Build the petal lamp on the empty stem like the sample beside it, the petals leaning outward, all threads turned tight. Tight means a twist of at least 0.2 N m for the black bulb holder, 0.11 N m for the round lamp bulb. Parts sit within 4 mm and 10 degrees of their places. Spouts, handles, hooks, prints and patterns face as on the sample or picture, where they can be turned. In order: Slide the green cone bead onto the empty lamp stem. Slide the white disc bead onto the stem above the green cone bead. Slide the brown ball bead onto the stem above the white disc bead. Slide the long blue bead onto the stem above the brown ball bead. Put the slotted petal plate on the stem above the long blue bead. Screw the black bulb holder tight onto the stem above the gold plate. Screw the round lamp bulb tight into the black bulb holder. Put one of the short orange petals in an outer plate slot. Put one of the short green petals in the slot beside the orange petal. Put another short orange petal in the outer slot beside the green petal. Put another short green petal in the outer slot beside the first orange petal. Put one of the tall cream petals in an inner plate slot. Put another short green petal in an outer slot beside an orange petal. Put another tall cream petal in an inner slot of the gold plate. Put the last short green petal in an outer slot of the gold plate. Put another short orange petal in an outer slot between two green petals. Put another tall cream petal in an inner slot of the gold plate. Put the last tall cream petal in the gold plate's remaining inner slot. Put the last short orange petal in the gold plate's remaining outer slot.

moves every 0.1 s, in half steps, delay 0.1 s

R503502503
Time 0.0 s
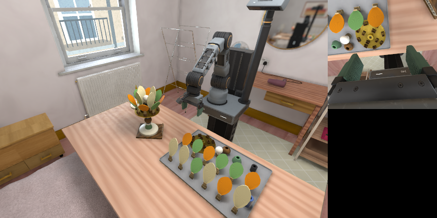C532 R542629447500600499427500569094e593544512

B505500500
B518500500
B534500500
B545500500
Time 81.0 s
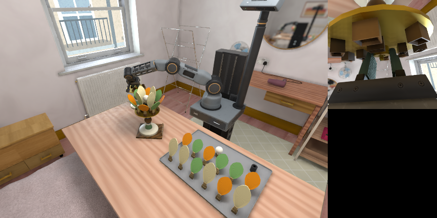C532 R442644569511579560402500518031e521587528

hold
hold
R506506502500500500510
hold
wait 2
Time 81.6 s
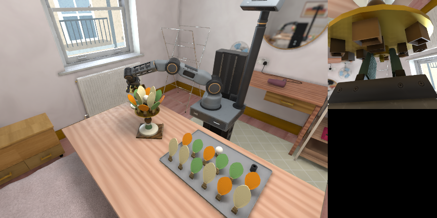C532 R442644569511579560402500518037e521587528

hold
R506500500
R506492500
R506474500
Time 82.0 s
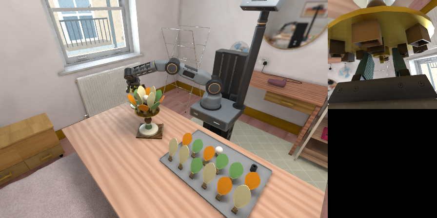C532 R442644569511579560402500518041e521586528

R506458500
R506448500
R513452495
R524466484
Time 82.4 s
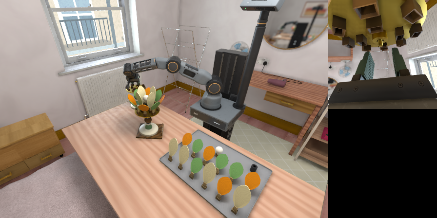C532 R443633569511579560402500518041e523582527

R541476470501498498500
R559480453501496498500
R572480442499494497500
R581480436
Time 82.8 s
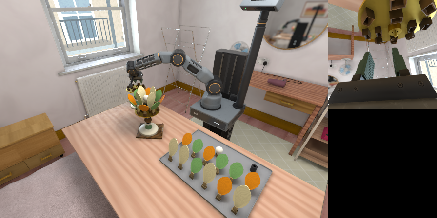C532 R454628559510579561401501515041e533566522

R584482435499496497500
R585484436500496496500
R587486437497496497500
R588490440497496497500
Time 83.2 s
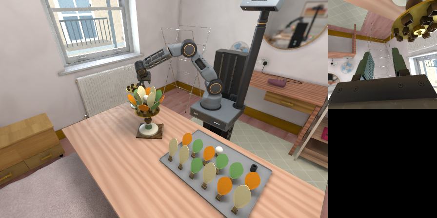C532 R472624544510579561401503512041e549552516

R590494440497496497500
R590498440495498496500
R591500443495498496507
R593500444494496498500
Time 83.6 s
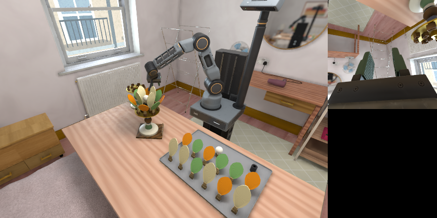C532 R491623531509580559401505509041e565544512

R593502444494496498500
R592504446495498496500
R591504445495498496500
R592504446494498498500
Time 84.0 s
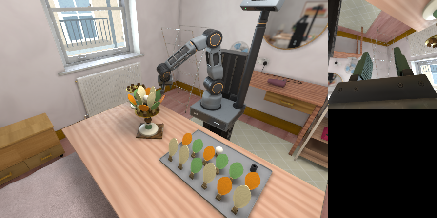C532 R511624518509582557400507505048e580540512

R594504446494498498500
R592506446494498498500
R592508446494498498500
R594508446495496496500
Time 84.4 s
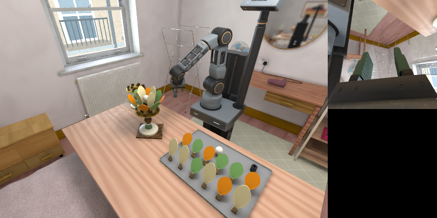C532 R531625506508583554400508503048e594539516

R594506446493496495500
R594506446493498497500
R594508446494498498500
R595508445494498498500
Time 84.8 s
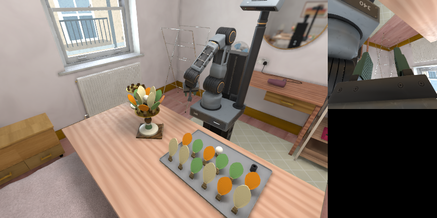C532 R551627494508585552400510499048e601540524

R595508445493498497500
R595508445493498497500
R594508446493496495500
R595510445493496495500
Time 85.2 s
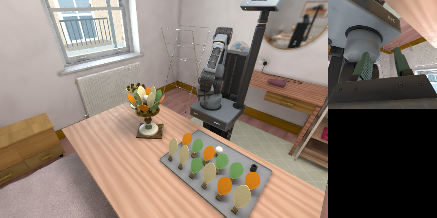C532 R571629482508587548401511496048e598541529

R597510445493496497500
R597510445493496497500
R597510445493496497500
R598510443493494497500
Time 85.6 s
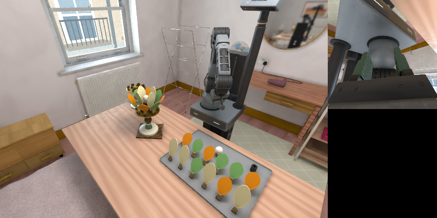C532 R591631471508589544401512492048e592540523

R599510444493492497500
R599510446493492497500
R599512446491492496500
R599512446491492496500
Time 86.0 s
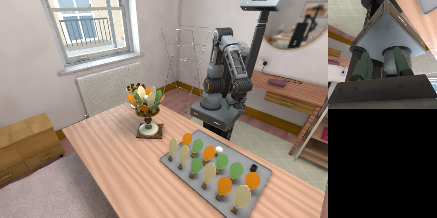C532 R611633459506591540402513485048e593539511

R601512447491492496500
R601512447491490496500
R600512449491488496500
R600514449491486496500
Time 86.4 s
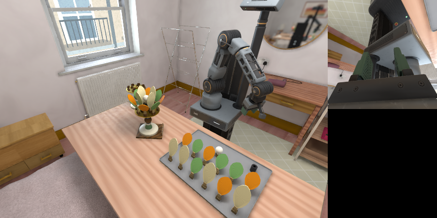C532 R632635448505594535404514476048e601542498

R600514449491486496500
R602514449488484497500
R601516451486482496500
R602516454486480496500
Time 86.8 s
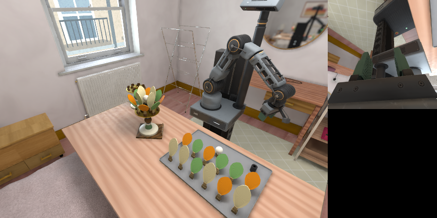C532 R653637438503596528408513463048e612547487

R602516454486478496500
R602518454486476496500
R603518457484474496500
R605518457484472497500
